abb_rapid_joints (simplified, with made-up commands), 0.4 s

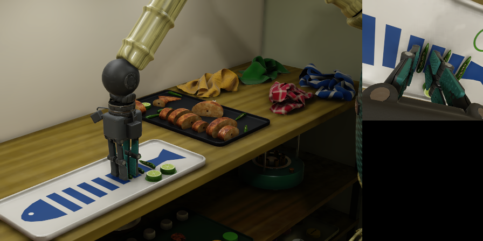R joints 126 -3 32 95 -37 -42 83, 735 79 28, -1 1 -100, -52 -85 0, 22. Torso joints 609. Base. Camera 353 1331 656, 18 -92 -36, -98 -19 0
MoveAbsJ [126.0,-2.6,32.2,94.5,-36.8,-41.9,82.8], v10, fine, tool0;
g_MoveTo 21.7;
Set_torso [609.4];
Set_base [0.0,0.0,0.0];

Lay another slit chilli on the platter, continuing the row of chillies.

MoveAbsJ [128.2,-0.2,33.3,96.8,-37.8,-43.3,79.7], v80, fine, tool0;
